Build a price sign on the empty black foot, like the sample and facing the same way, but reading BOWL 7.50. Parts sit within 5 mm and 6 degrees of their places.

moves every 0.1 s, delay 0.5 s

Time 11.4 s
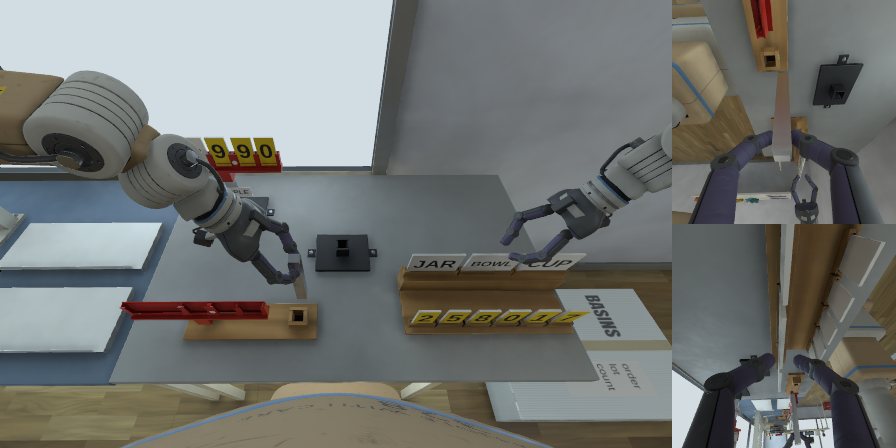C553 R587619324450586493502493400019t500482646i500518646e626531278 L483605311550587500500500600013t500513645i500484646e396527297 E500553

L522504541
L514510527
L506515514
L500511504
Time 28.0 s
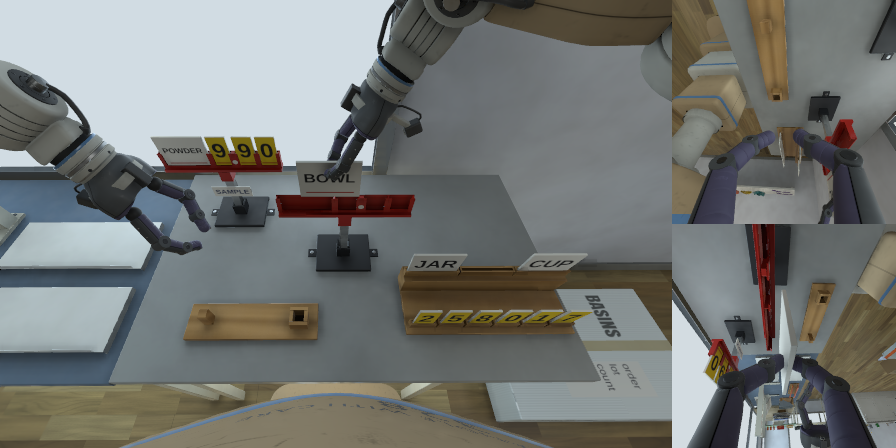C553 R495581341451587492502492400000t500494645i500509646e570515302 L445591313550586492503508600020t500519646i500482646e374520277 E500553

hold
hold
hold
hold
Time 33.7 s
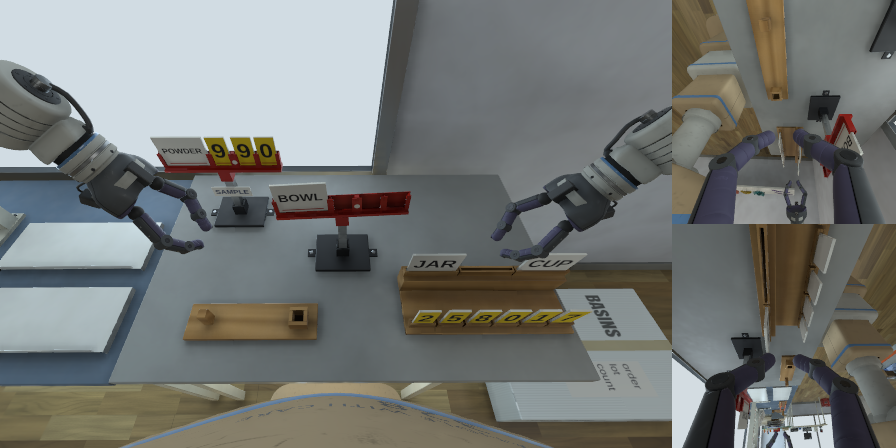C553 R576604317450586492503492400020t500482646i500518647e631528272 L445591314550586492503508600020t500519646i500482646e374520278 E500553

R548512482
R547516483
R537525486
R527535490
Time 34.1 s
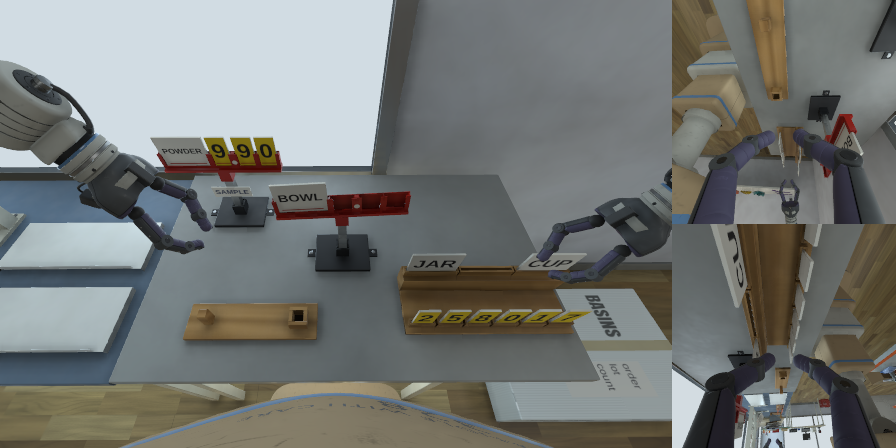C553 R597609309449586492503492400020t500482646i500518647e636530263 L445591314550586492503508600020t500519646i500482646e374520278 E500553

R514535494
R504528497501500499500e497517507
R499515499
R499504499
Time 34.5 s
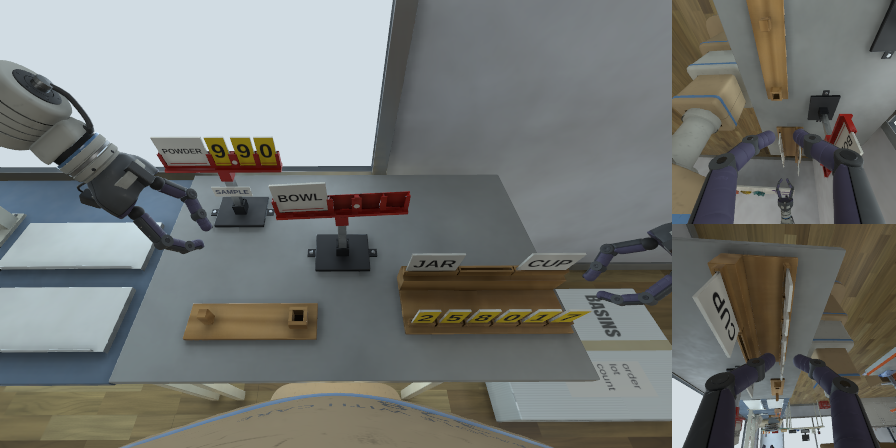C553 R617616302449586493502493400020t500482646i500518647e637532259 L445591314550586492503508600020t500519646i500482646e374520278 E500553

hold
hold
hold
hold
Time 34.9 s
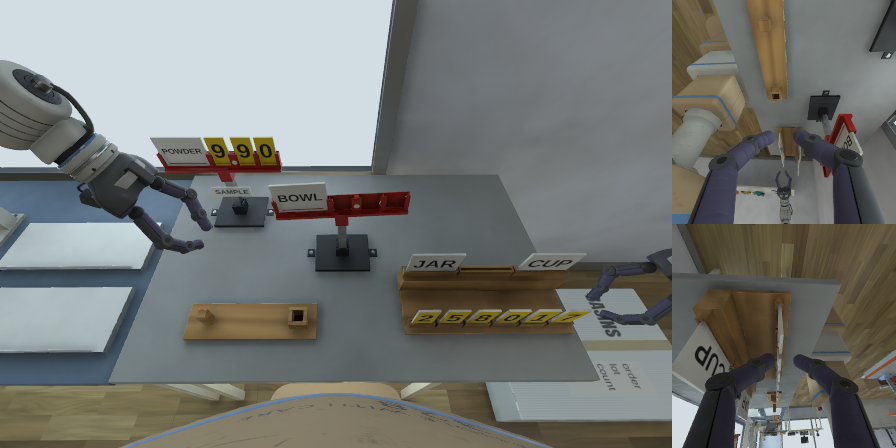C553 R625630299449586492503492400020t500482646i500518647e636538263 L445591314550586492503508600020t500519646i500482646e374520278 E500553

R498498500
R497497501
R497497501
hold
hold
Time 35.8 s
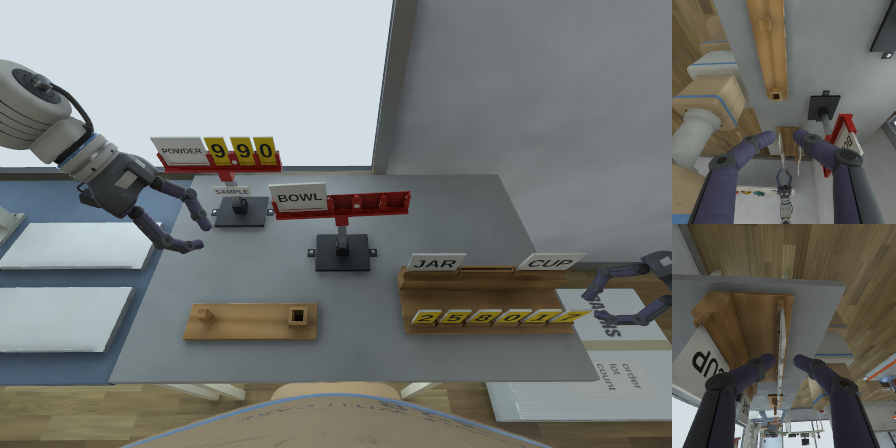C553 R624631300450586493502493400020t500482646i500518647e636539263 L445591314550586492503508600020t500519646i500482646e374520278 E500553

R497515498t500506500i500494500
R498512498t500506500i500494500
R499506499t500506500i500494500
R499501499t500506497i500491496
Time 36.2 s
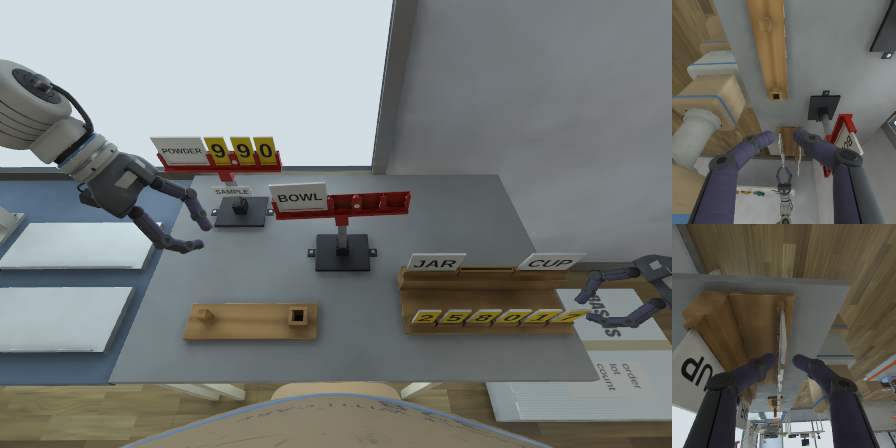C553 R623635300450586493502493400015t500485646i500516647e636541263 L445591314550586492503508600020t500519646i500482646e374520278 E500553

Rt500516491i500475486
Rt500525484i500462473
Rt500528481i500459469
Ri500459469
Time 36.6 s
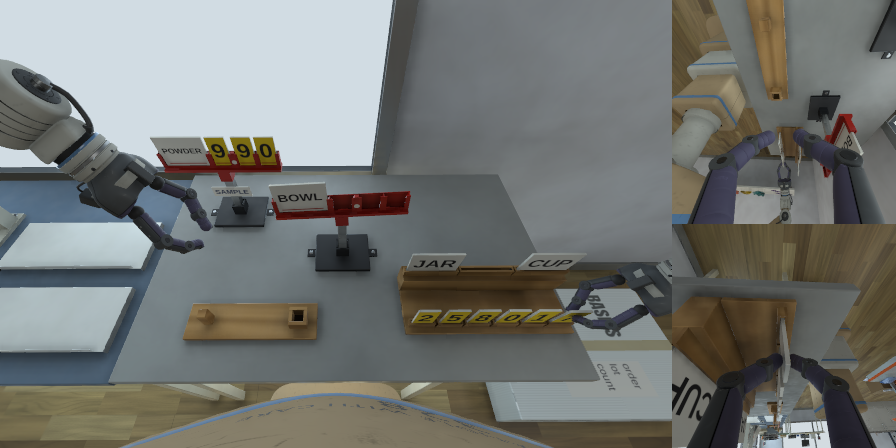C553 R622641299450586493503493400002t500491647i500510648e635544265 L445591314550586492503508600020t500519646i500482646e374520278 E500553

R499490499
R499477499
R499462499
R499450499
R496443500
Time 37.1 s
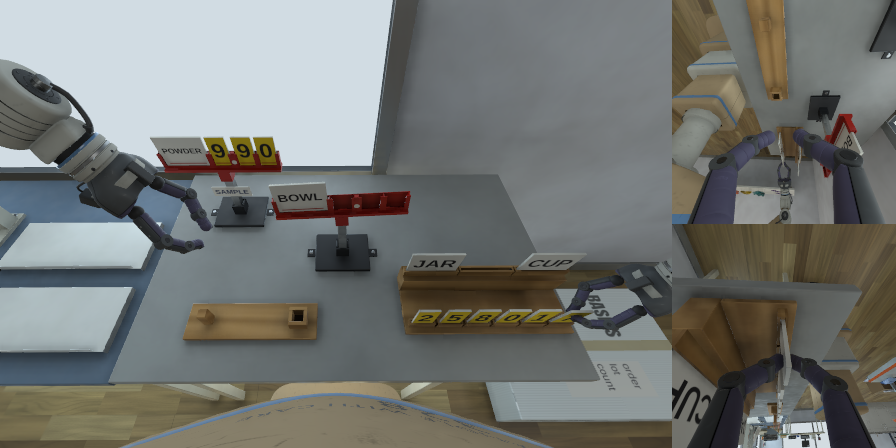C553 R622642300450586493502493400000t500494645i500509647e634544265 L445591314550586492503508600020t500519646i500482646e374520278 E500553

R492442502499500500500
R483446505
R471454509
R460464513499500500500e497483505
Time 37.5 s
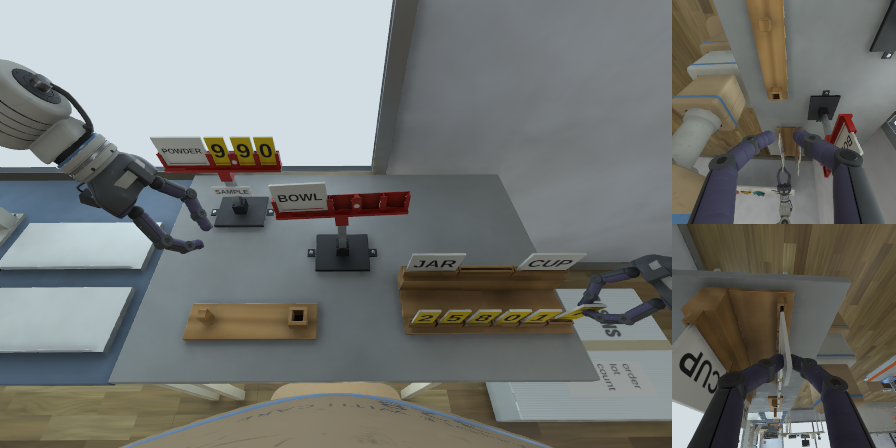C553 R622631300450587493502494400000t500494645i500509647e636540261 L445591314550586492503508600020t500519646i500482646e374520278 E500553

R452475516e495485511
R447482517500500500500e492488516
R446487518500500500500
R446488518500500500500
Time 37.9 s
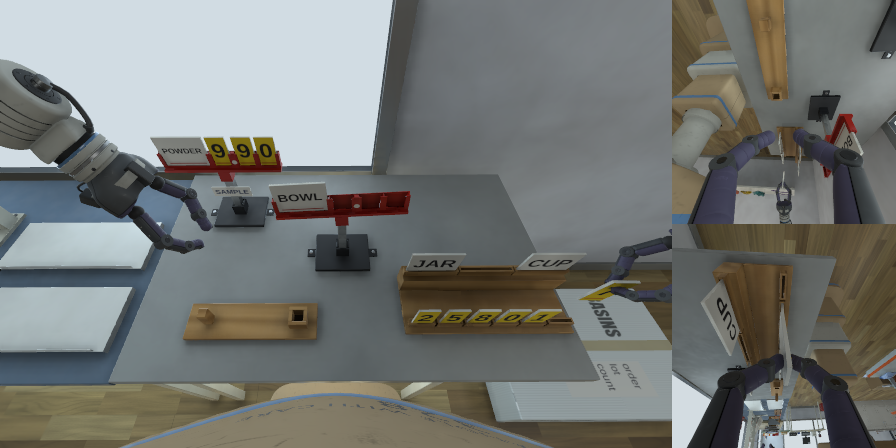C553 R617608302451587493502493400000t500494645i500509647e638533256 L445591314550586492503508600020t500519646i500482646e374520278 E500553

R447488518500500500500
R447487518
R446487518501500500500
R447488518e474490532
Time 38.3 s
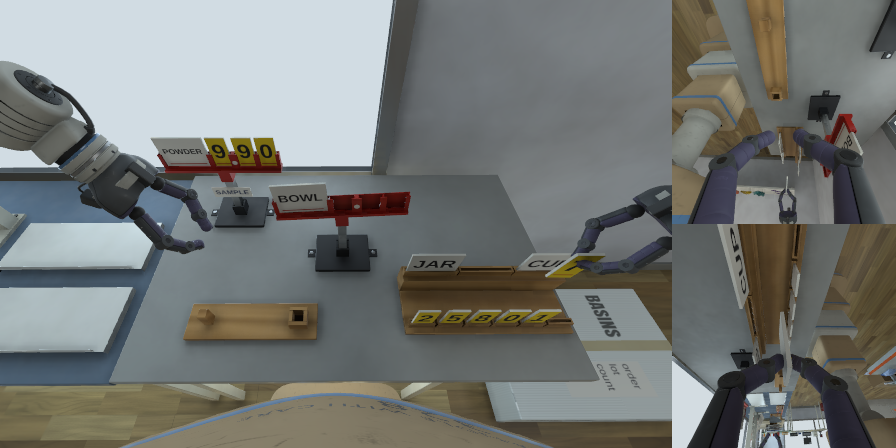C553 R598599309452587493502493400000t500494645i500509647e637527259 L445592314550586492503508600020t500519646i500482646e374521278 E500553

R447488518500500500500
R448488518
R447488518500500500500
R449488518
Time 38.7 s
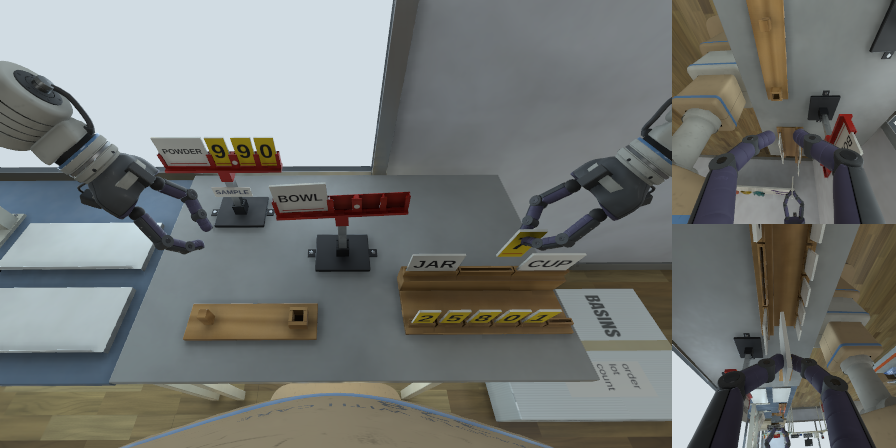C553 R575594317453588492502493400000t500494645i500509647e631524270 L445592314550586492503508600020t500519646i500482646e374521278 E500553

R447487518501500499500
R449488517
R449488517
R449488518501501500500t500526483i500458468
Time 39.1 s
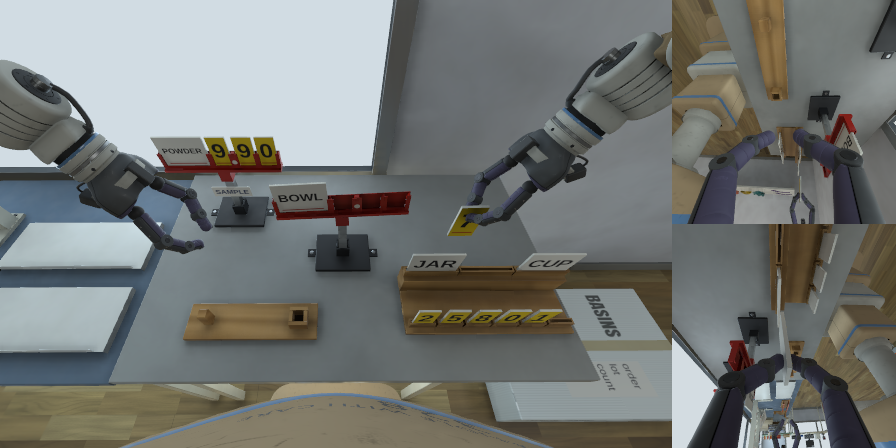C553 R553590325454588492502492400000t500494645i500509647e619519283 L445591314550586492503508600020t500519646i500482646e374520278 E500553

R450489518
R454492517501500500500
R461497516
R469503515501500500500
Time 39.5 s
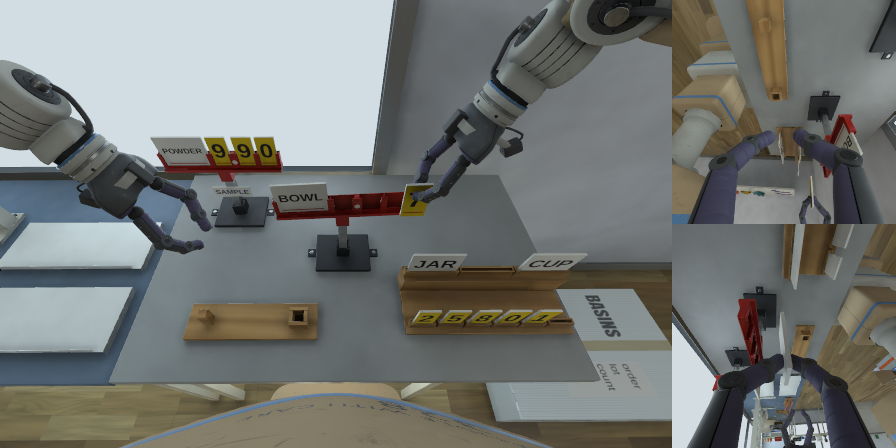C553 R531585333455589492503492400000t500494645i500509647e602516295 L446591314550586492503508600020t500519646i500482646e374520278 E500553

R478509514
R487509510
hold
R500500499
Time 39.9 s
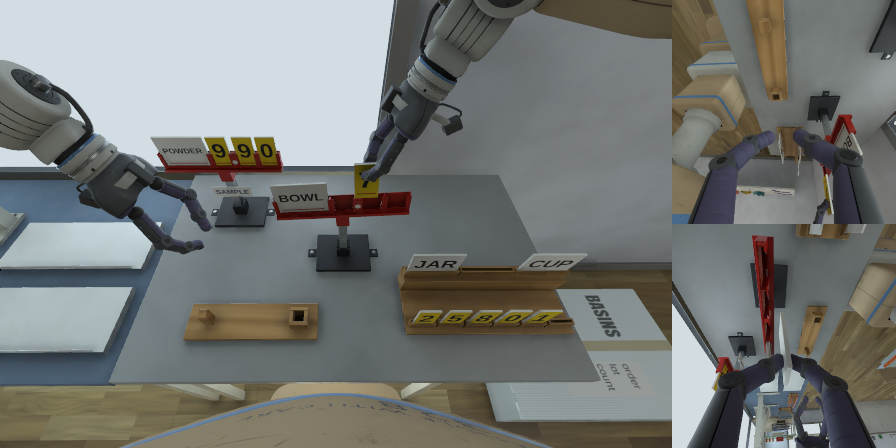C553 R511581341456589492502492400000t500494645i500509646e580514301 L446591314550586492503508600020t500519646i500482646e374520278 E500553

hold
hold
hold
R502499498
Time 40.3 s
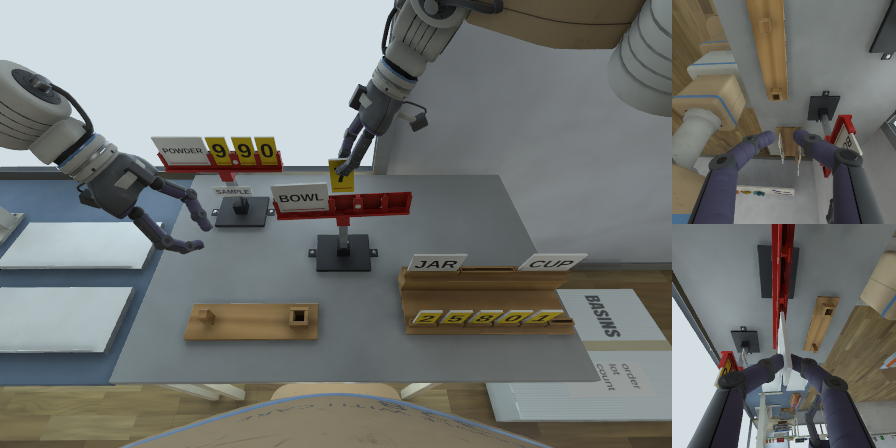C553 R502585347456590492502492400000t500494645i500509646e563516302 L446591314550586492503508600020t500519646i500482646e375520277 E500553

R503500497
R504500496
hold
hold
hold
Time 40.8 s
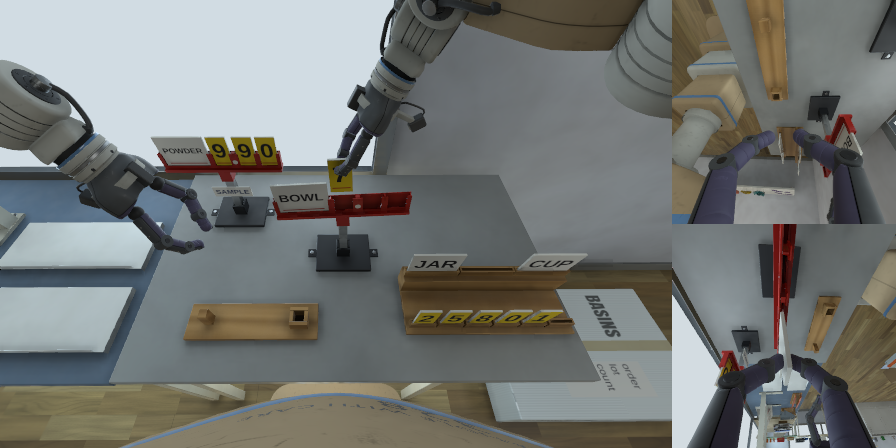C553 R502585347456590493502493400000t500494645i500509646e563517302 L446591314550586492503508600020t500519646i500482646e374520278 E500553

R501501499498500500500
R501504500497499499500
R501507500497499499500
R501508499497499500500
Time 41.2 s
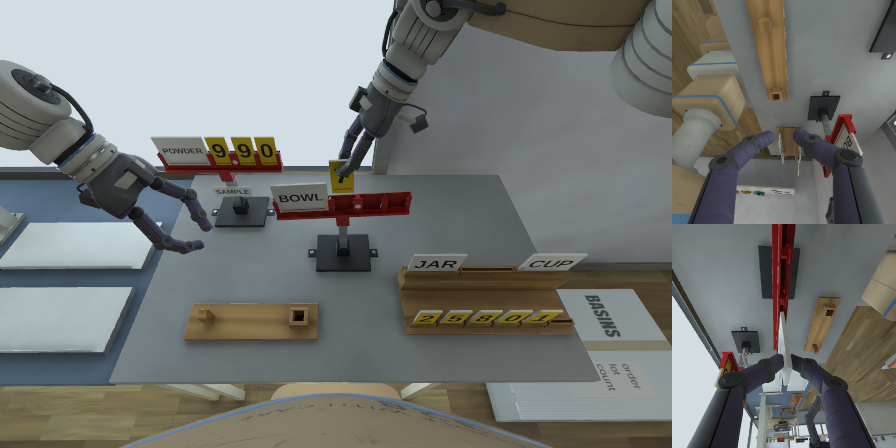C553 R502585346456590493502493400000t500494645i500509646e564517303 L446591314550586492503508600020t500519646i500482646e374520278 E500553

R502512499
R503514498
R503516497
R503516497
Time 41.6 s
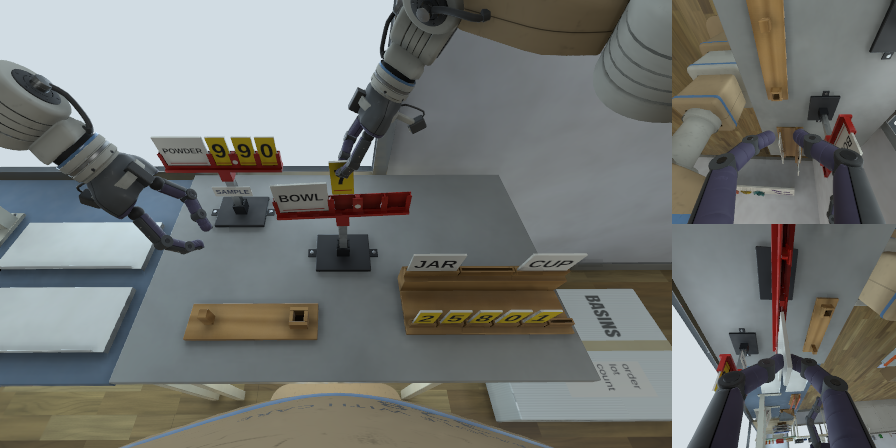C553 R502587347457590490503490401000t500494645i500509646e561517303 L446591314550586492503508600020t500519646i500482646e374520278 E500553

R503516497
R503513498t500520489i500466478
R502507498t500507497i500487494
Rt500499500i500501500
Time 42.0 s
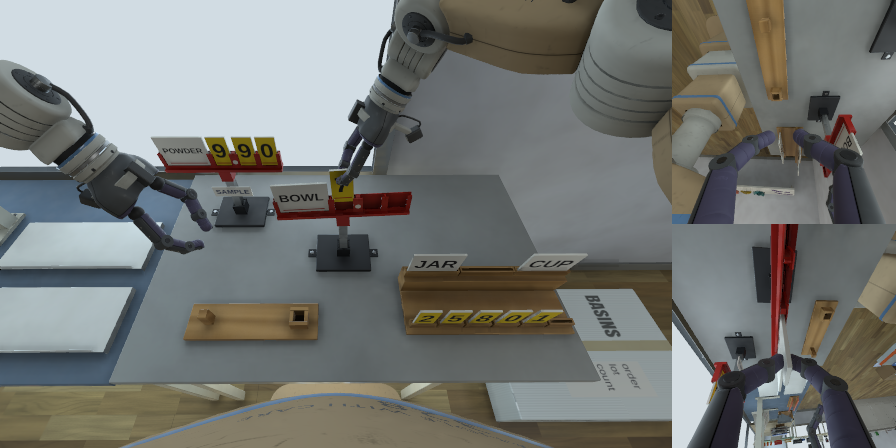C553 R503592347457589487504488401000t500494645i500509646e558521303 L446591314550586492503508600020t500519646i500482646e374520278 E500553

Rt500497500i500503500
Rt500496500i500504500
Rt500491500i500507500
Rt500492500
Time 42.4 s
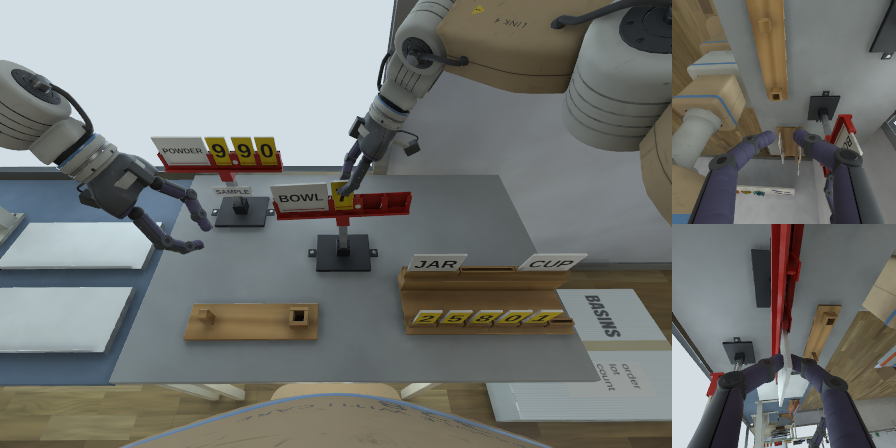C553 R503599347457589487504487401000t500494645i500509647e559525304 L446591314550586492503508600020t500519646i500482646e374520277 E500553

hold
Ri500501499
hold
hold
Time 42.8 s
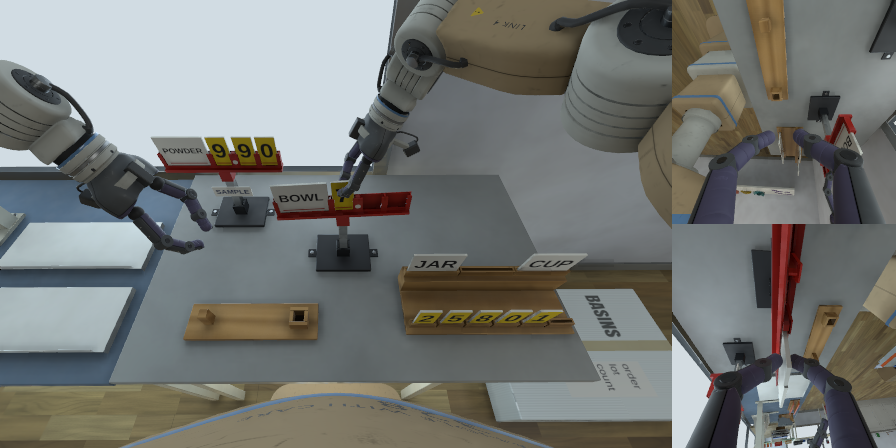C553 R503599347457589487504488401006t500489646i500512647e559525304 L446591314550586492503508600020t500519646i500482646e374520278 E500553

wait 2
R506486497i500500501
R512473496t500499501i500501501
R520469491
R528472485t500499500
R536491476500500501500
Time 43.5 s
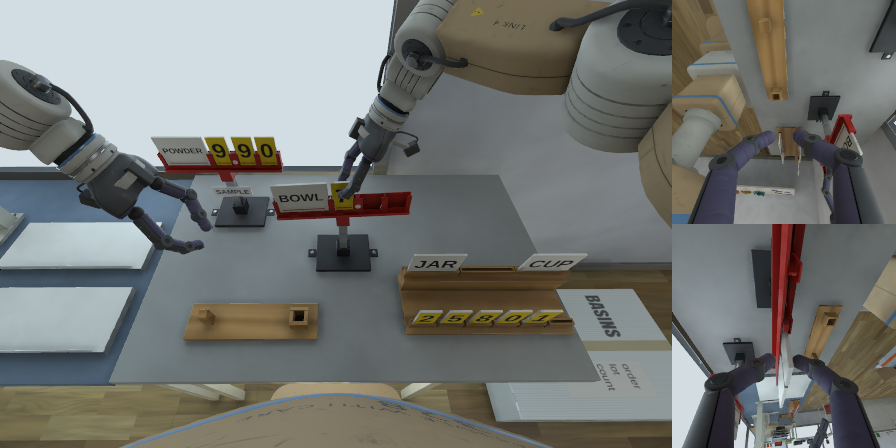C553 R503599347457589487504488401018t500482646i500517646e559525304 L446591314550586492503508600020t500519646i500482646e374520278 E500553

R540510468500500502500e566505494
R540519465501500502500e562513490
R540521464e557515486
R539521465500500501500
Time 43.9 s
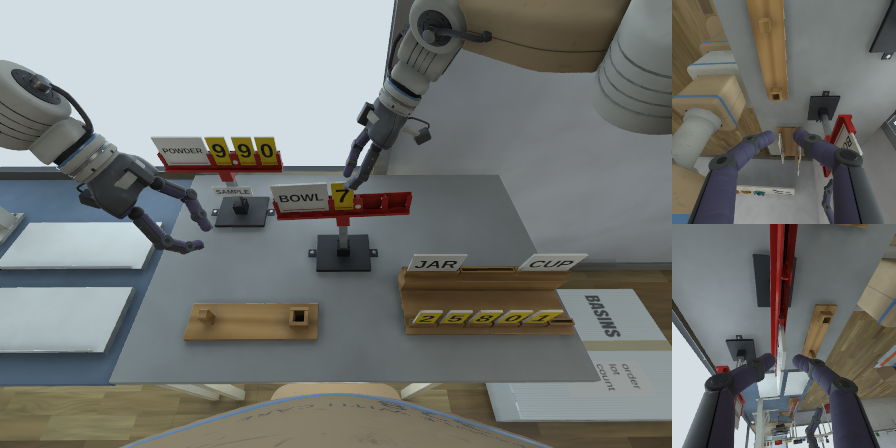C553 R507591346457589488503488401019t500482646i500518647e565520303 L446591314550586492503508600020t500519646i500482646e375520277 E500553

R539521465500500502500
R539520466
R540521466500500501500
R540520466501500501500
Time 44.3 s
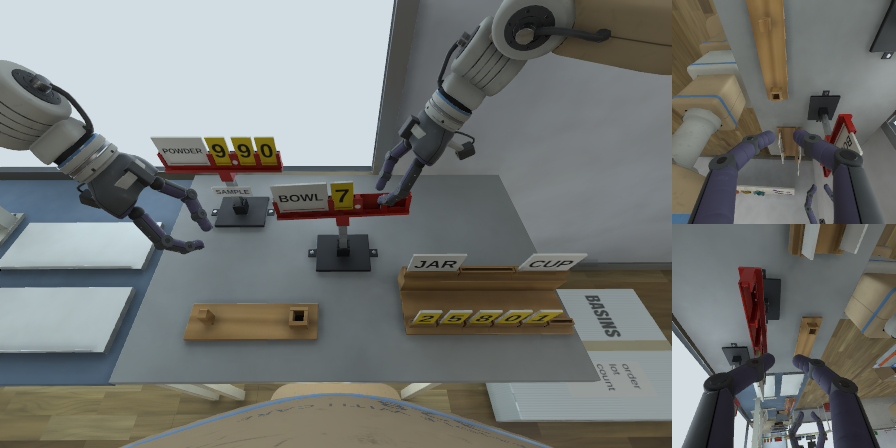C553 R523592335455589490503490401020t500481646i500518647e591520300 L446591314550586492503508600020t500519646i500482646e374520278 E500553

R540521465501500501500
R539523466500500501500
R536525469500500501500
R530533474500500501500
